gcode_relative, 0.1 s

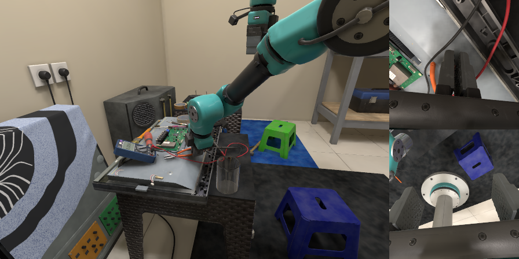R 674 -227 397, 0 0 -100, 0 -100 0, 94. L 803 -51 68, 30 -23 -93, -78 51 -38, 5. Camera 481 445 413, 51 -76 -40, -84 -55 -2

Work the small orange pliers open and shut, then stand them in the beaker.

T2 G91 G1 X-2.2 Y-3.5 Z1.5 A-1.3 B0.9 C0.0 S0.2
